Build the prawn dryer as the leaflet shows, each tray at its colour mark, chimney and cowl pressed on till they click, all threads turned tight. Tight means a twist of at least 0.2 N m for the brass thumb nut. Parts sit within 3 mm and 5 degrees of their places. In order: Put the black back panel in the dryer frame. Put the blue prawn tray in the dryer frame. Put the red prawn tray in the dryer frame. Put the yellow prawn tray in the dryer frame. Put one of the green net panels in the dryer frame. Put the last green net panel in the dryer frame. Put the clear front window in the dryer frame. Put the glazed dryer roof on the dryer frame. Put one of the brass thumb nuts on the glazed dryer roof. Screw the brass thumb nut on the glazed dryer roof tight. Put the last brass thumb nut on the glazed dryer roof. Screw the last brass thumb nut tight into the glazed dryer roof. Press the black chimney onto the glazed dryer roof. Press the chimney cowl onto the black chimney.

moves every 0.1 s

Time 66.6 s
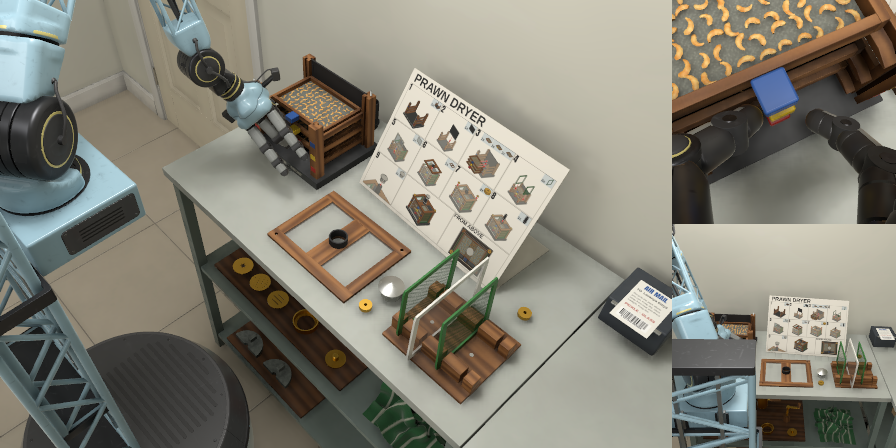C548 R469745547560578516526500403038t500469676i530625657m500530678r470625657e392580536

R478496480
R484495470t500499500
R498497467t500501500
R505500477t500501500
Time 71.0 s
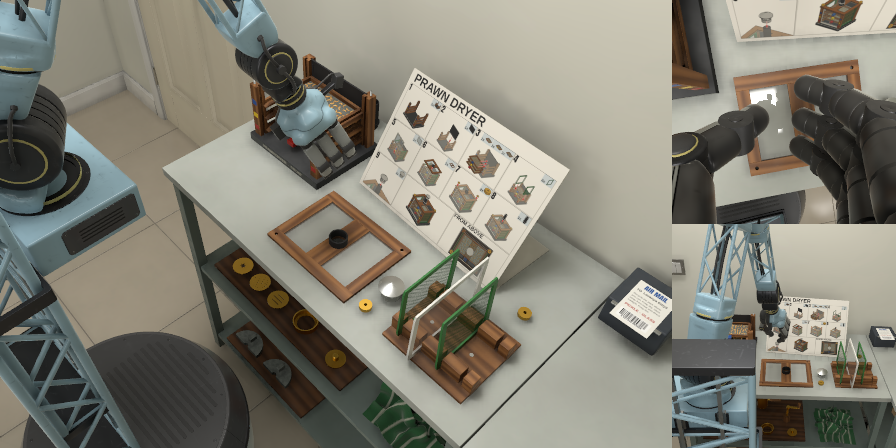C548 R496714491538591517552494415019t500475676i530517678m500517678r470517678e418549459

R512498484t500501500i500499500m500499500r500499500
R512499483500499502500t500502500
R513499484500498502500t500501500
R515498480499498501500t500511496i500495498m500495498r500495498
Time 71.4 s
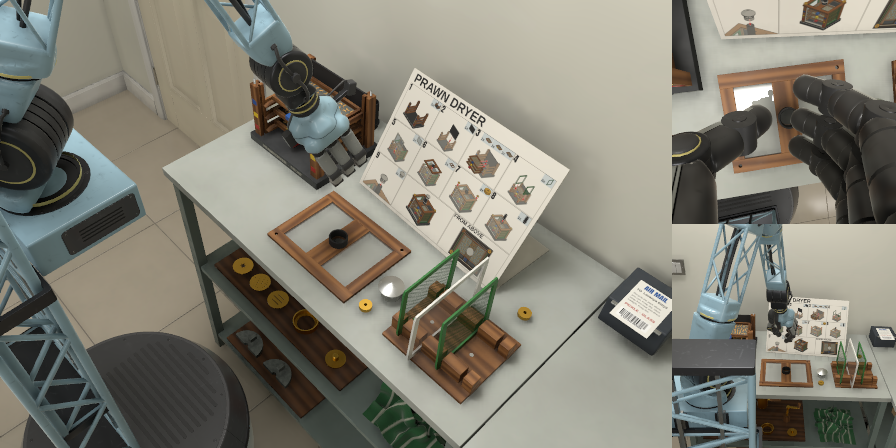C548 R502713483536592517554494416016t500477676i530516678m500516678r470516678e422550449

R517499477499498501500t500502500i500501500m500501500r500501500
R518499476499498502500i500501500m500501500r500501500e510505475
R519499474500498502500t500504499i500498499m500498499r500498499e510505476
R523499469500497502500t500500501i500502500m500501500r500501500e511507475
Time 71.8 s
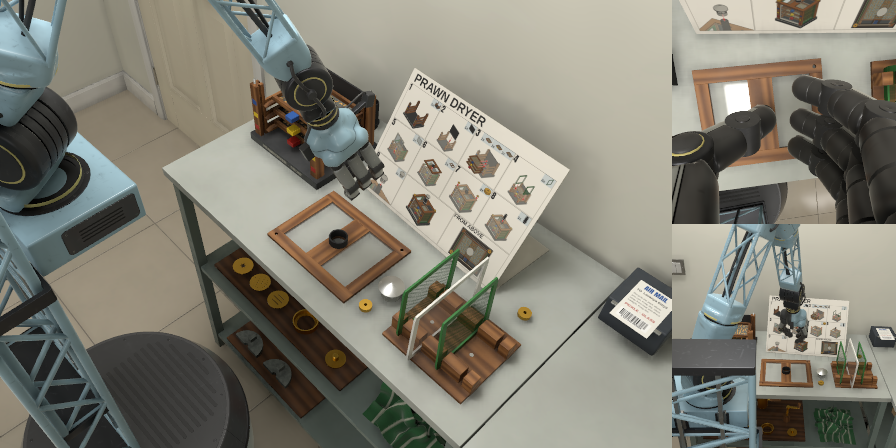C548 R510713473533593517556495418009t500482675i530514677m500514677r470514677e426552439

R530500459499497502500t500503499i500499500m500498500r500499500
R537501451498496502500t500499501i500503501m500502501r500502501
R539503447499496503500t500499501r500502501
R539504447499496503500
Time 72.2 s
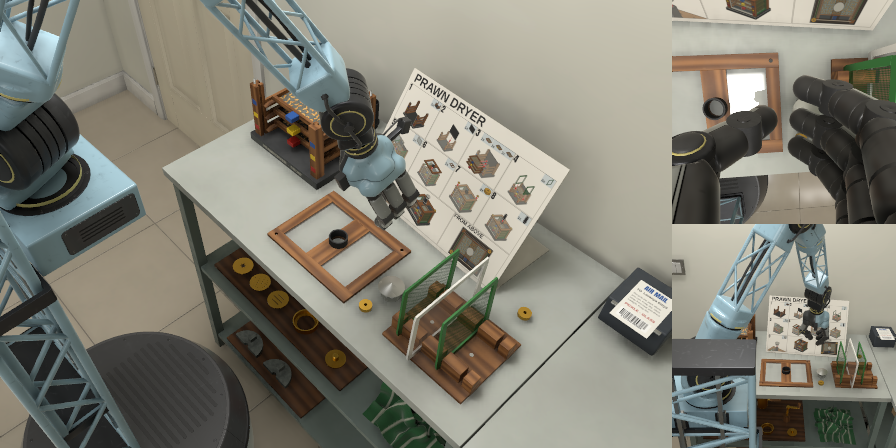C548 R525713453528594516561495421011t500482675i530516678m500515678r470516678e432558425

R539504446499497502500
R539505446498496502500m500501500
R539505446498496502500
R532504456499497502500
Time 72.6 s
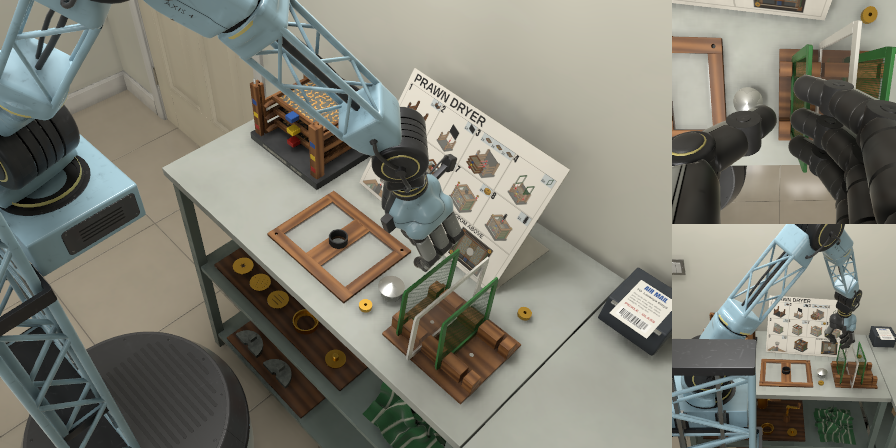C548 R539715433524596516565496424012t500481676i530517678m500516678r470516678e441567410

R517502477e508512484
Re502504494
R499499502
hold
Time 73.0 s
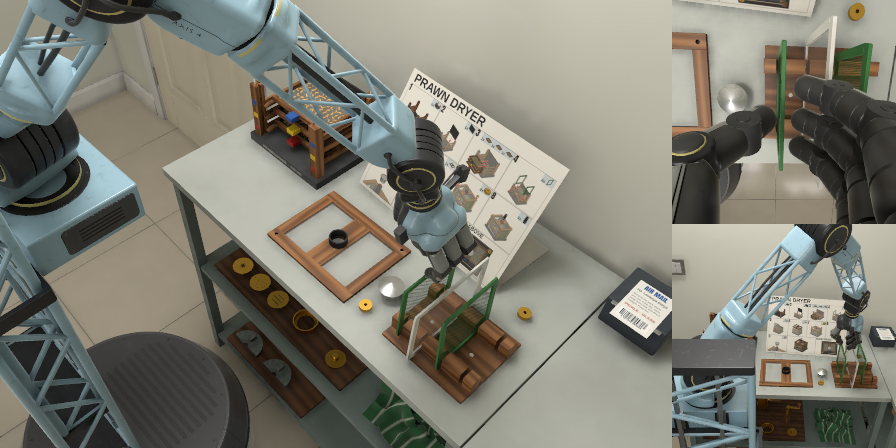C548 R543716427523596516566496425012t500481676i530517678m500516678r470516678e443570406

hold
R500510500
R500520500499500500500
R500527500
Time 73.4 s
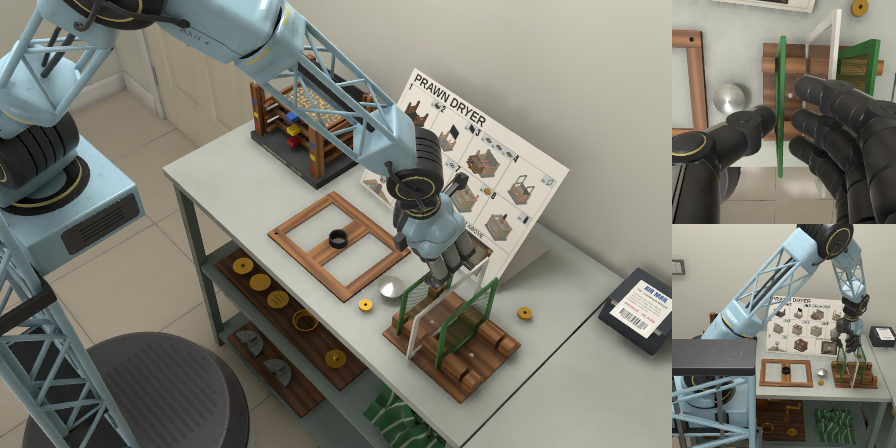C548 R543721427523596515566496425012t500481676i530517678m500516678r470516678e445572406

R500525501
R498520501
R499515501
R500508501
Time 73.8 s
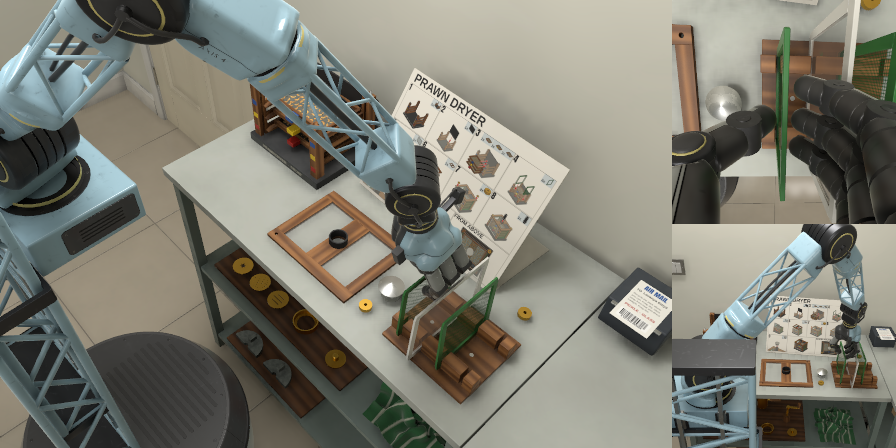C548 R543729427523596515566496425012t500481676i530517678m500516678r470516678e450576406

hold
hold
Rt500502500i500499500m500498500r500498500
Rt500505500i500496500m500495500r500495500
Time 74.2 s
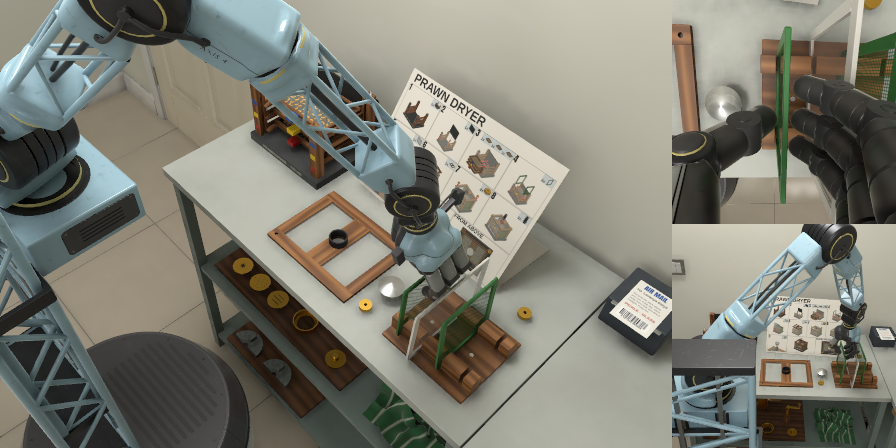C548 R543729427523596515566496425011t500482676i530516678m500516678r470516678e450577406

hold
Rt500505500i500495500m500495500r500495500
Rt500505500i500495500m500495500r500495500
Rt500501500i500495500m500495500r500495500
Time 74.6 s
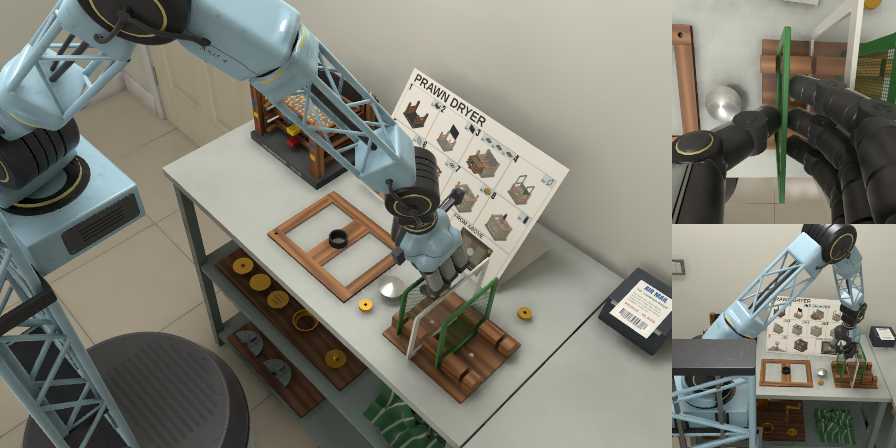C548 R543729427523596515566496425002t500486676i530511678m500511679r470511679e450577406

Ri500495500m500500499r500500499
Rt500507497i500498499m500497498r500497498
Rt500518492i500494497m500493496r500492496
Rt500526486i500490494m500487494r500486494
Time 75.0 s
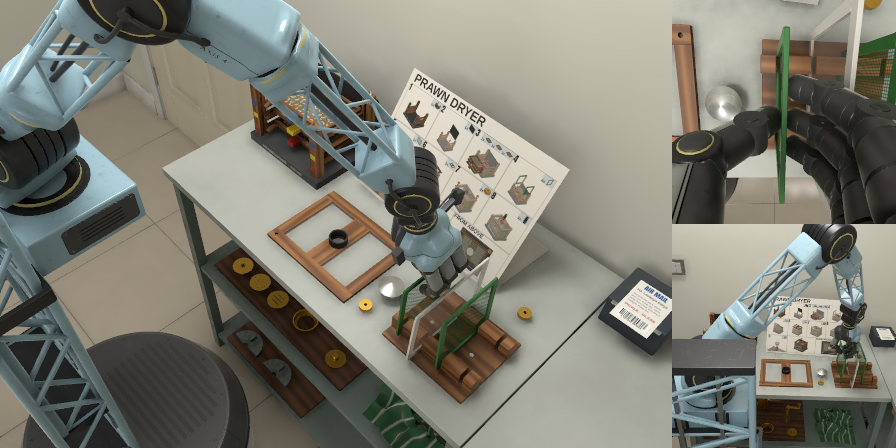C548 R543729427523596515566496425000t500487676i530510678m500510678r470510678e450577406

Rt500527485i500487494m500486494r500485494
Rt500526486i500487494
hold
hold
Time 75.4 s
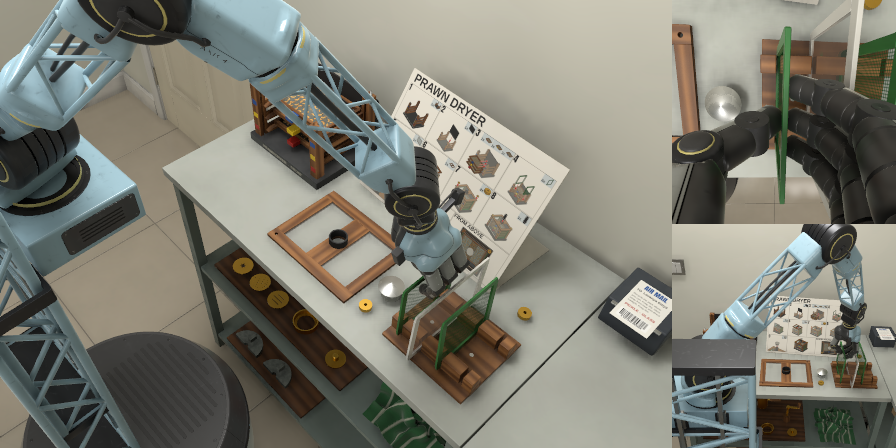C548 R543729427523596515566496425000t500488675i530510678m500510677r470510678e450577406

R500491500
R500481500
R499469501
R498463505
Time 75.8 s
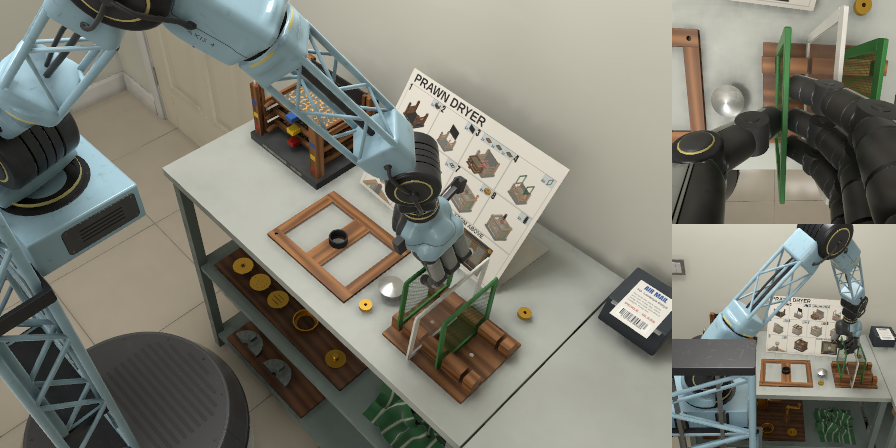C548 R543720428524596515566495425000t500488675i530510678m500510677r470510678e447573407

R491465518e479479511
R484471532e479478518
R479477542
R477481546500500500500
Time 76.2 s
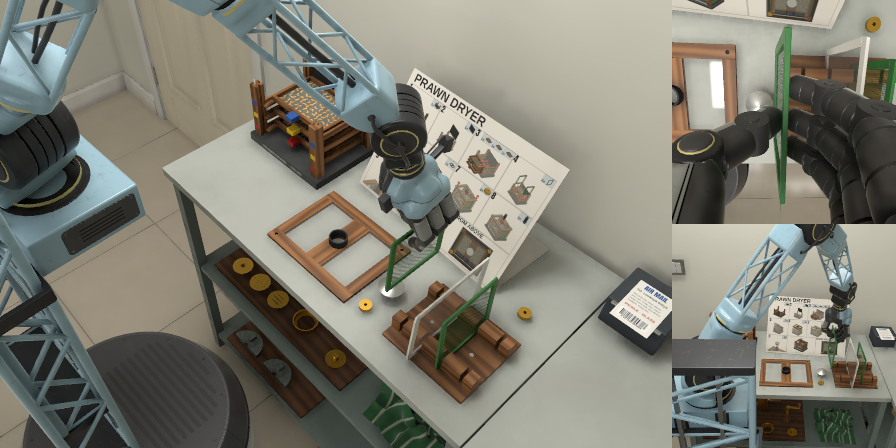C548 R536709441524596515566495425000t500488675i530510678m500510677r470509678e438564414

R477483547
R477483547499500500500
R477483547
R476483547e480485526
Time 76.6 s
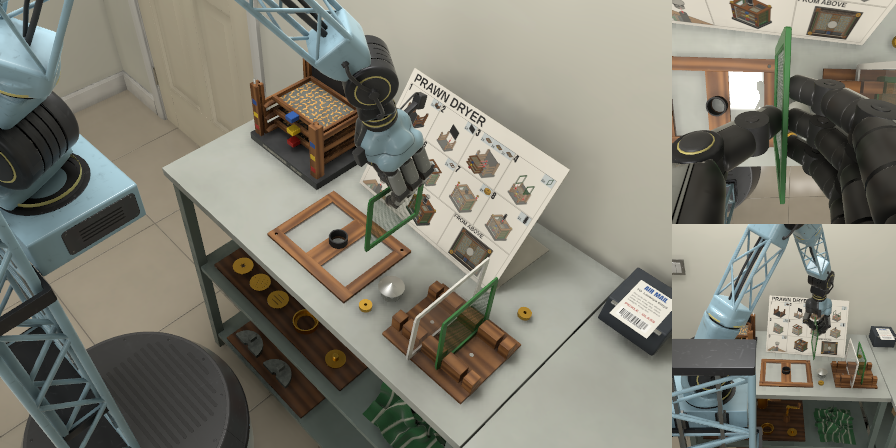C548 R527702461525596514566494425000t500488675i530510678m500510677r470509678e430556428

R476483547500500500500e480486524
R476484547e480487525
R476485548500500500500e480489525
R476486548500500500500e481491524
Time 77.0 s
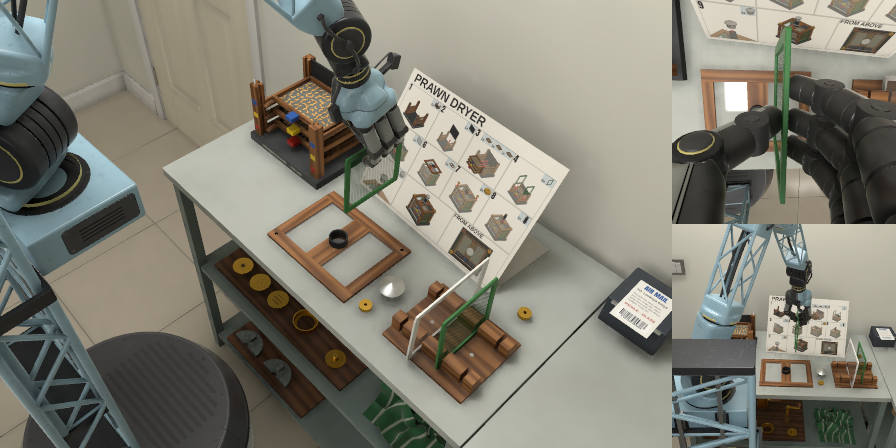C548 R516695480525596514566494425000t500488675i530510678m500510677r470509678e421550439

R476486547e481491523
R476487548500500500500e483493522
R476488548e484494520
R476488548500500500500e485495519
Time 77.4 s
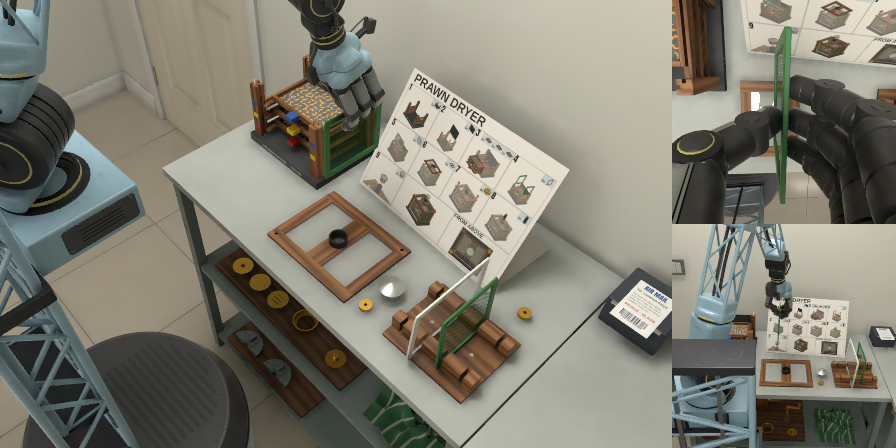C548 R506690500526596513565493425000t500488675i530510678m500510677r470509678e414547448

R476489548499500500500e487496518
R476490548
R476490549
R476491548
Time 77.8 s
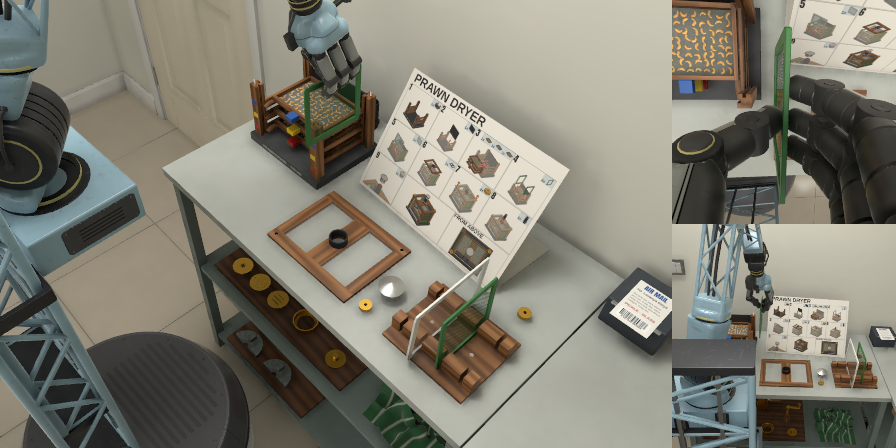C548 R496686520526596512565492425000t500488675i530510678m500510677r470509678e409546455

R476492548500500499500
R476492549
R475493549
R476493549e502503515
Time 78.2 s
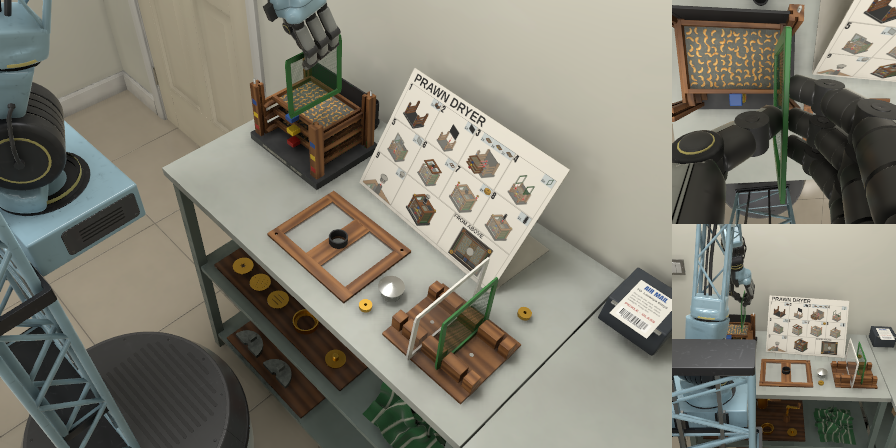C548 R487683538527596512565491425000t500488675i530510678m500510677r470509678e406546463

R476494549e504504516
R476495549500500500500e505504519
R475496549e504505521
R475496549e505506522
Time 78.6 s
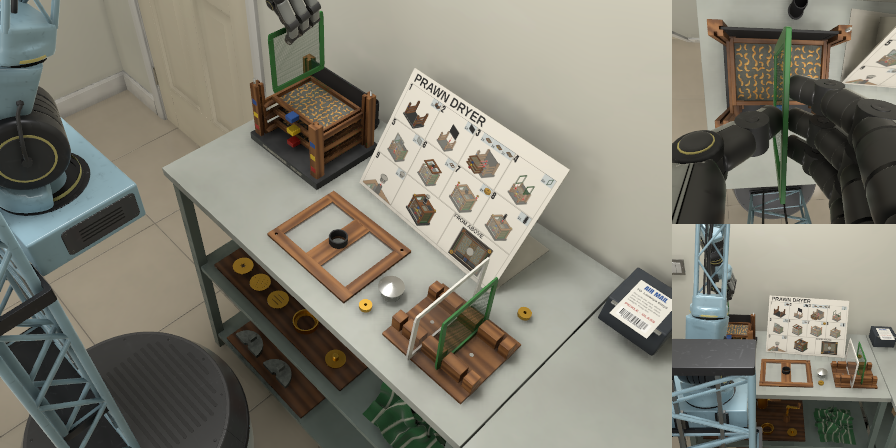C548 R475681561527596512565491424000t500488675i530510678m500510677r470509678e408548470

R476496548500500499500e505507523
R477496547
R481504538i500486494m500487495
R486510527
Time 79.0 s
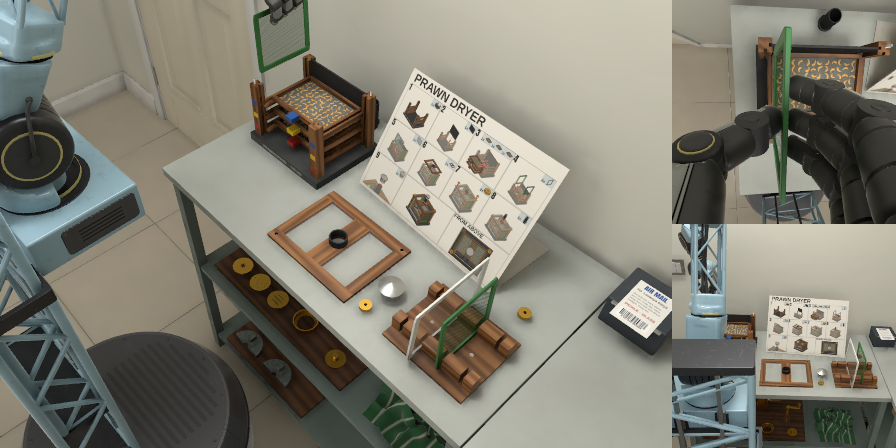C548 R466681578527596511565490424000t500488675i530510678m500510677r470509678e410551480

R493509513
hold
hold
hold
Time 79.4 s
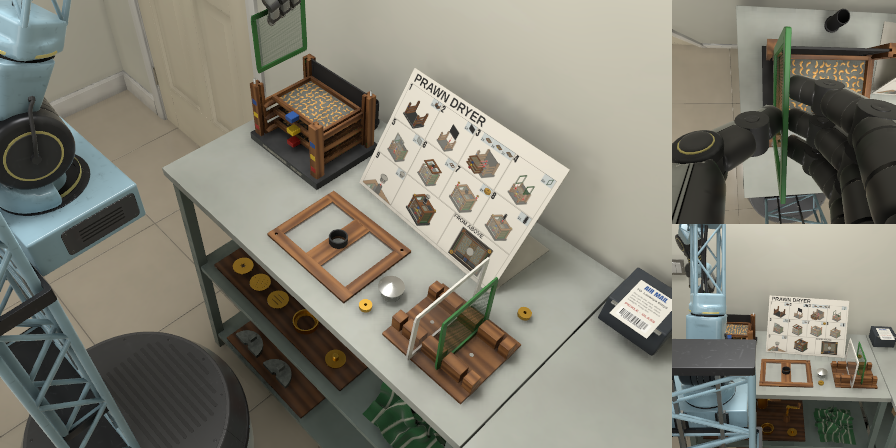C548 R465682580527595511565490424000t500488675i530510678m500510678r470509678e411552483

hold
R500502500
R500504499499499500500
R500506499
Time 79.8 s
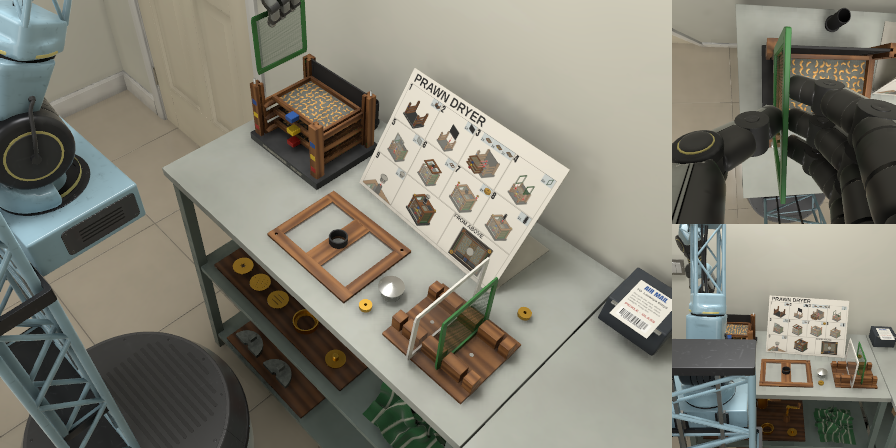C548 R465684580527596511565490425000t500488675i530510678m500510678r470509678e411552483

R501506500
R500506499
R500505499
R500505499500499500500
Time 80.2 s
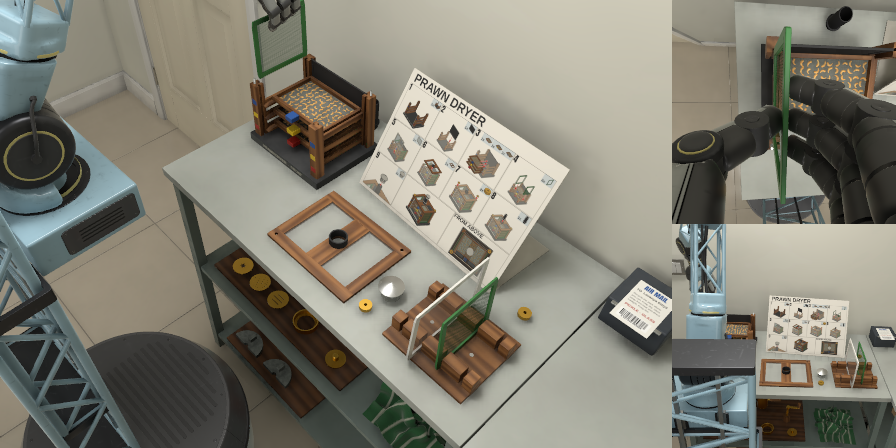C548 R465686580527596511566490425000t500488675i530510678m500510678r470509678e412553485

R500504499
hold
R500501500
R500500500
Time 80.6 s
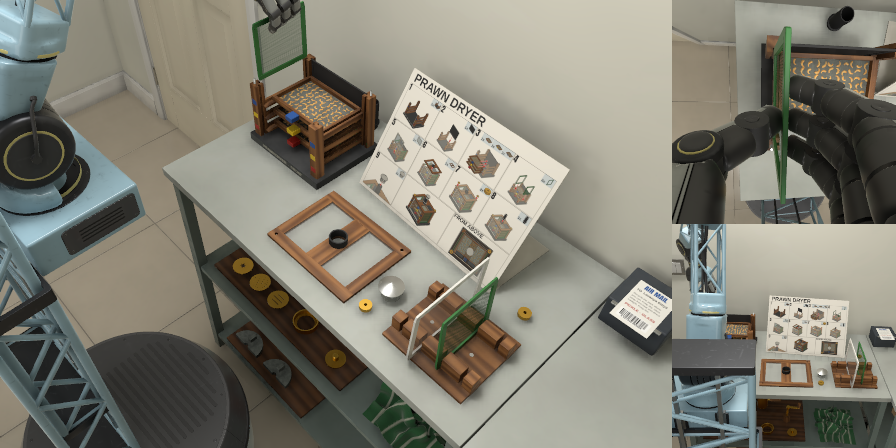C548 R465687580527596511566490426000t500488675i530510678m500510678r470509678e412553485

hold
hold
R500500500
hold
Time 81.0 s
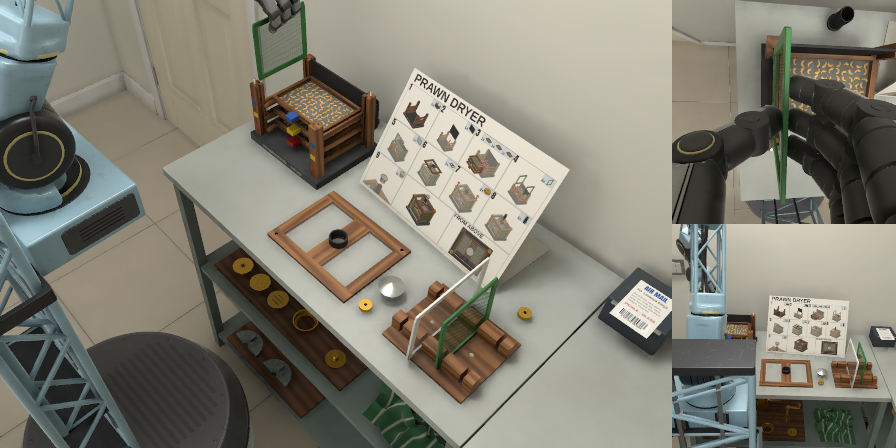C548 R465687580527596511566490426000t500488675i530510678m500510678r470509678e412553485

hold
hold
R500501500
R501503500501500501500
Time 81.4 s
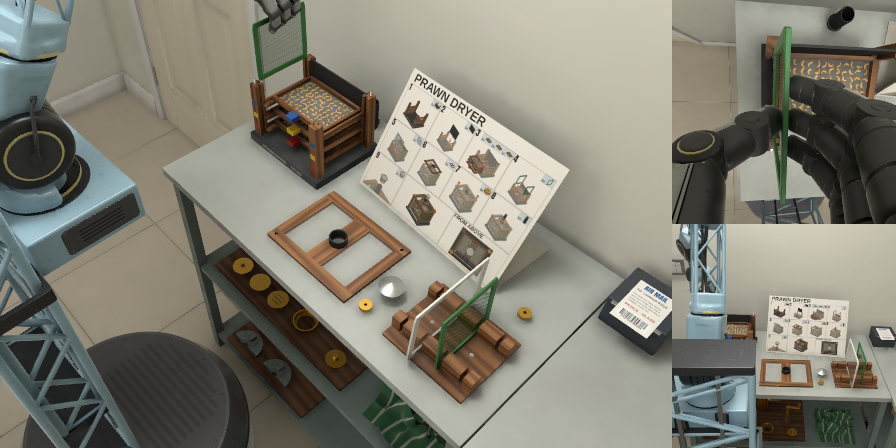C548 R465687580527596511566490426000t500488675i530510678m500510678r470509678e413553485

R500504500
R500505499
R499505500
R500505500
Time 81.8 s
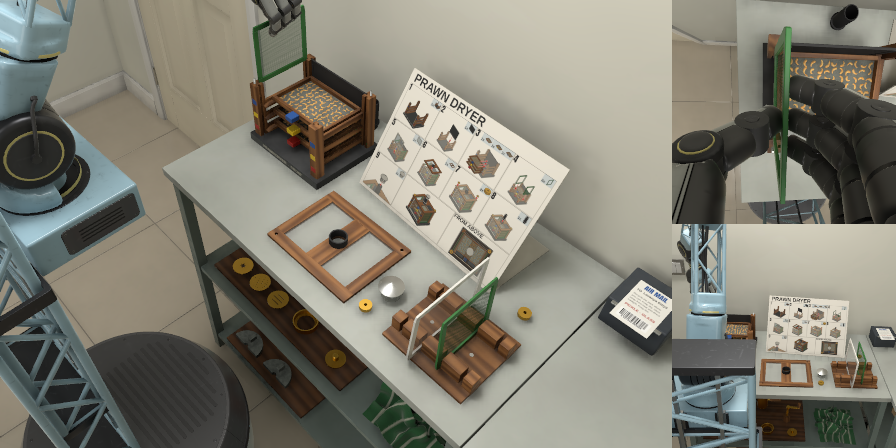C548 R465689580526596512566491426000t500488675i530510678m500510678r470509678e413554486

R501505500
hold
hold
hold
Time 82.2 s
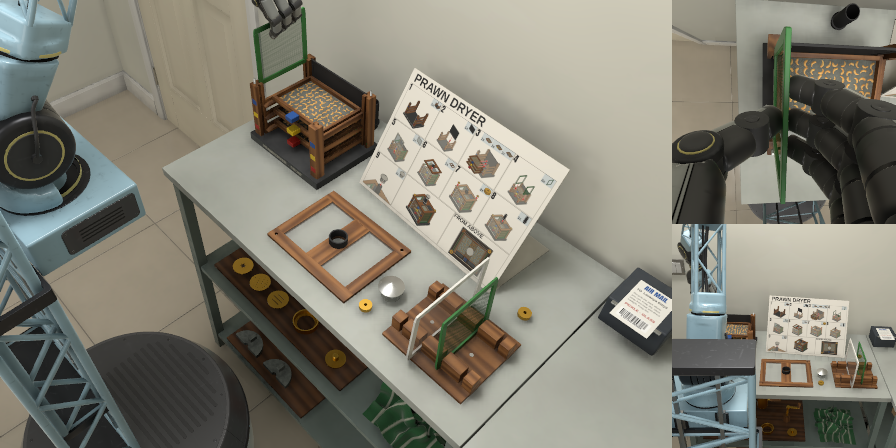C548 R466691580526596512566491426000t500488675i530510678m500510678r470509678e414554486

hold
R500501500
R500510500
R500520499
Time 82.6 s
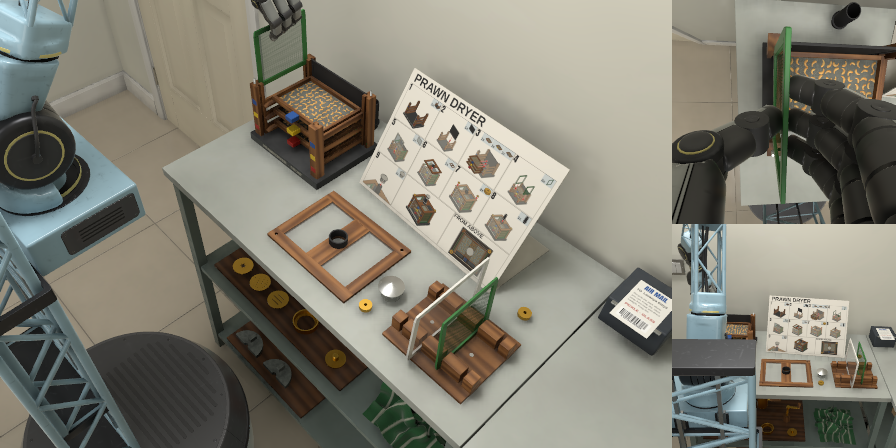C548 R466692580526596512566491426000t500488675i530510678m500510678r470509678e414555487

R500528500e511509513
R499533500e512512516
R500536500e511513518
R499537499e510514520
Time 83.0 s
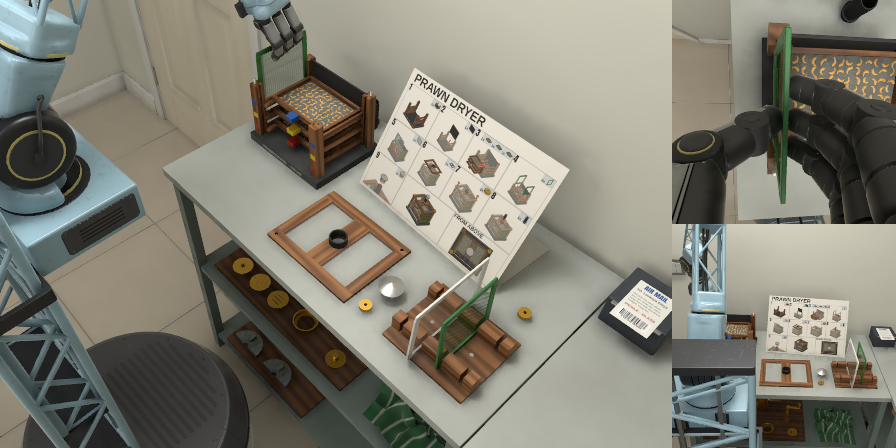C548 R466707580526596512566491426000t500488675i530510678m500510678r470509678e419559493

R499536500e508514521
R500535500e507514522
R500532500e506514521
R500527500e504512518
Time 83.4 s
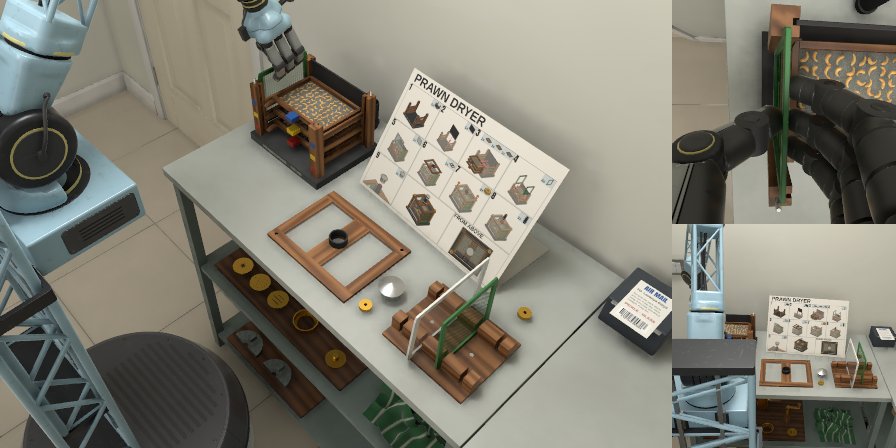C548 R466721580526596512566491426000t500488675i530510678m500510678r470509678e422565502

R499520499e502509513
R500512499t500519491i500489495m500490496r500489495e501506508
R500505499t500507497i500496498m500497499r500496498e500503504
Rt500499500i500501500m500501500r500501500e500501502
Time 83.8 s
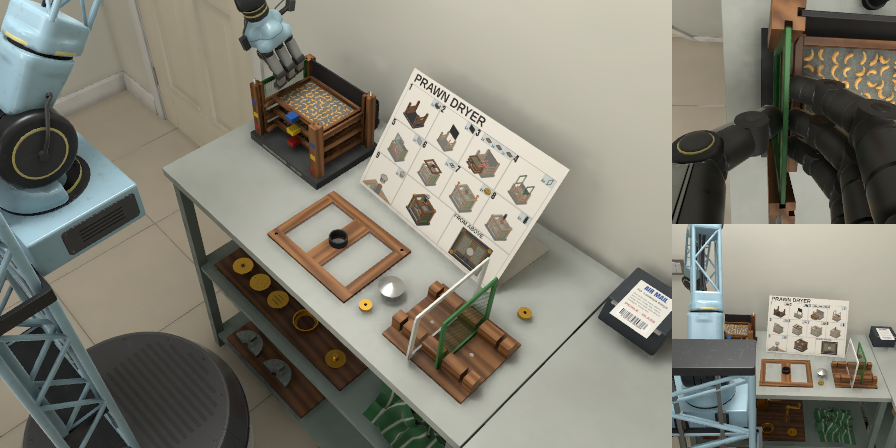C548 R466726580526596512566491426000t500487676i530511678m500510678r470510678e423568506

R499501500
Rt500499500i500501500m500501500r500501500
Rr500501500
Rt500497500i500503500m500503500r500503500
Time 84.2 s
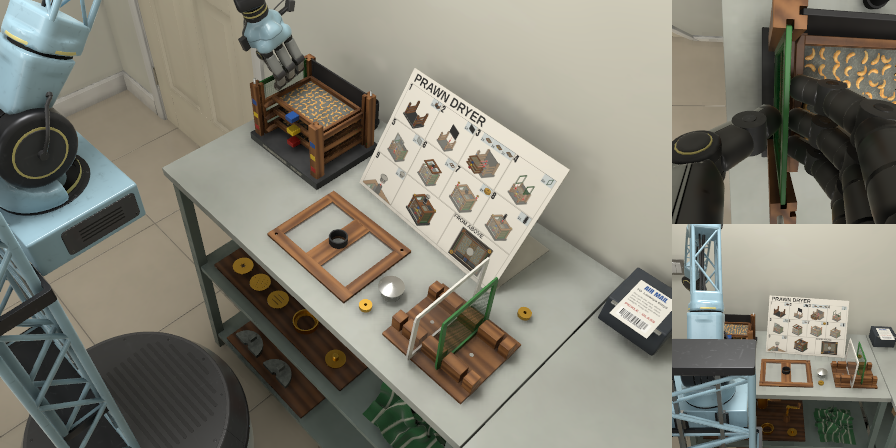C548 R465726580526596512566491426003t500486676i530512678m500512678r470512678e423568506

Rt500495500i500505500m500505500r500506500
Rt500494500m500505500r500505500
Rt500497500
hold
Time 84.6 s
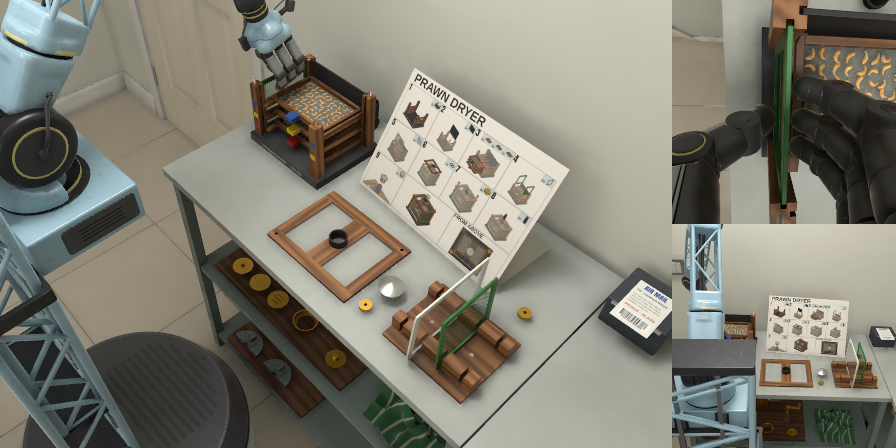C548 R465726580526596512566491426013t500481676i530517678m500517678r470517678e423568506

hold
hold
R500484500
R502469497m500499500
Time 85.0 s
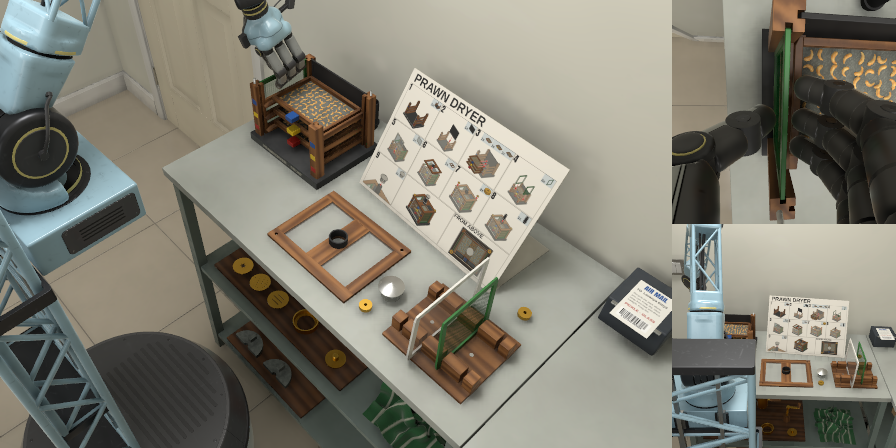C548 R466722580527596512566491426013t500481676i530517678m500517678r470517678e423567505

R508464485
R515473471
R523486458499500501500e506487465
R528495449e511491465
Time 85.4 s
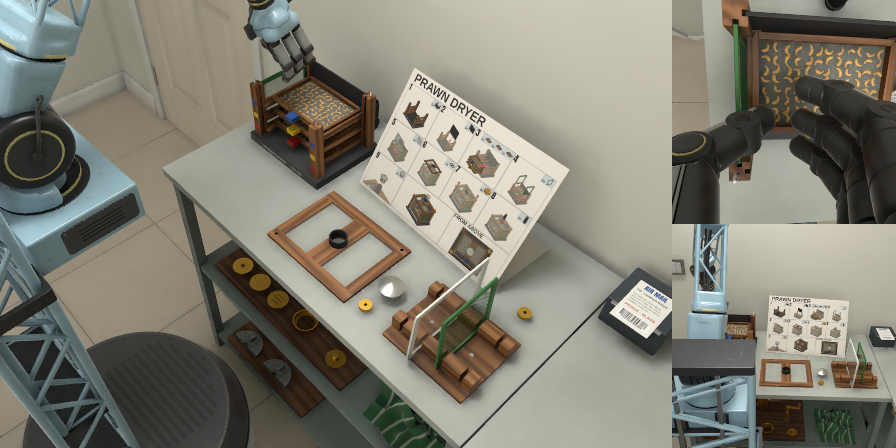C548 R473713567526596511566491426012t500481676i530517678m500516678r470517678e421560492

R531501444499501501500
R531502444499501501500
R530501445499500501500
R531501444499500501500e512497466
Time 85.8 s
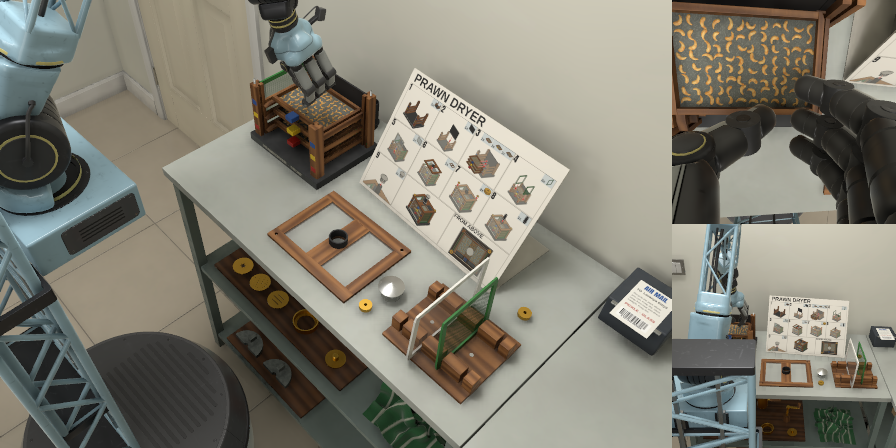C548 R484713547526596511566491425012t500481676i530517678m500516678r470517678e425557479

R531501443499500501500e513498465
R531501444499500501500e512499466
R530501445e512499467
R530502445499500501500e512501467
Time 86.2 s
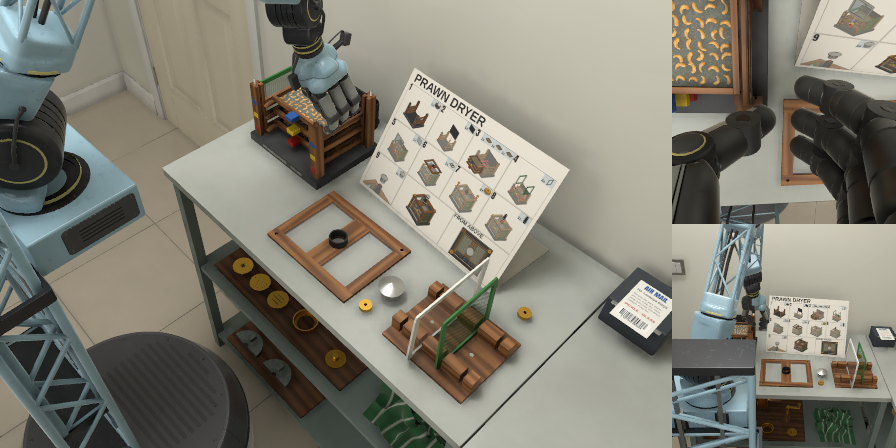C548 R498714521524597509566491426012t500481676i530517678m500516678r470517678e431556465

R530501444e511502466
R530501444e511504465
R530501444499500501500e511505464
R531501444e512506464
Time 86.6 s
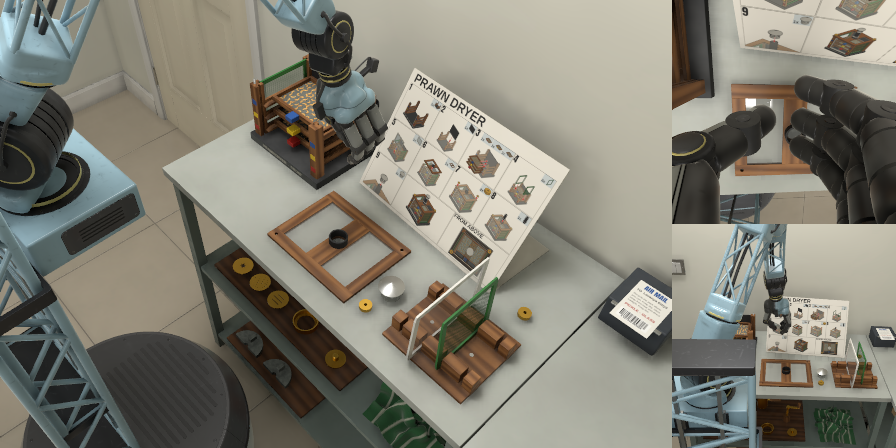C548 R511714498523597508567491426012t500481676i530517678m500516678r470517678e435557450

R531502444e511507464
R531501445499501500500e510508464
R530501444e510510464
R531501444499500501500e509511464
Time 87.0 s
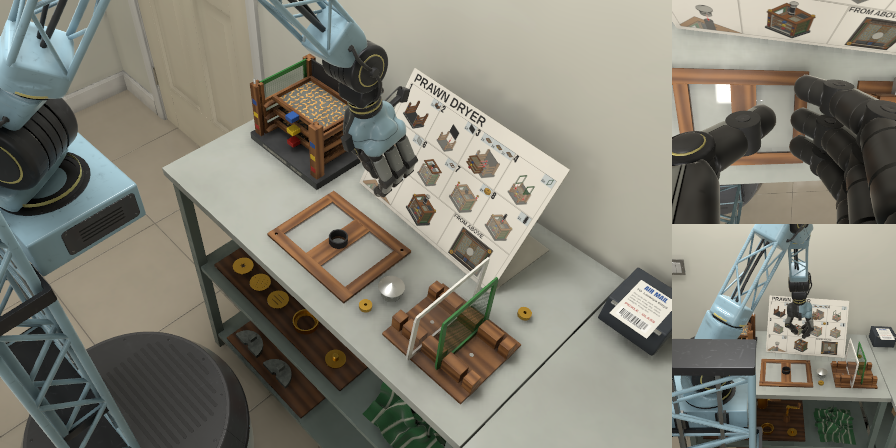C548 R524715474522597507566490426012t500481676i530517678m500516678r470517678e440561434

R530501444e509512464
R530501445e508513464
R530500444499500500500e508514465
R530501444e508516466
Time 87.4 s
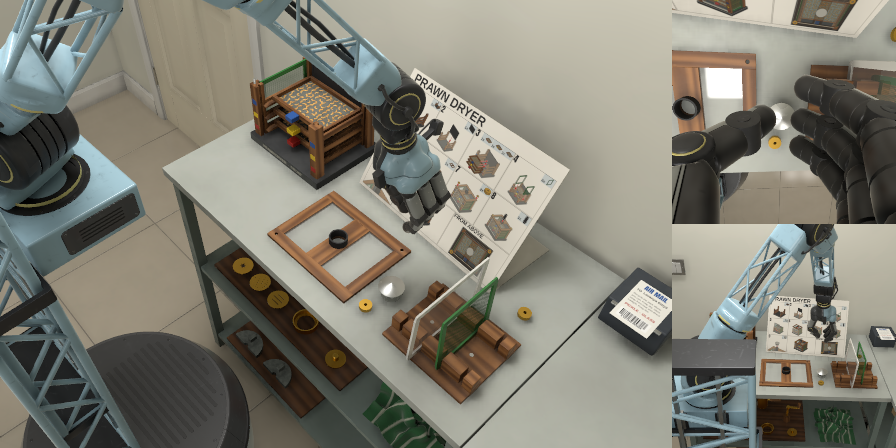C548 R537715451521598507567491426012t500481676i530517678m500516678r470517678e444566419

R531501444499501500500e508517468
R531501444499501500500e508518469
R530501444r500499500e508519469
R530501445499500500500e509521470
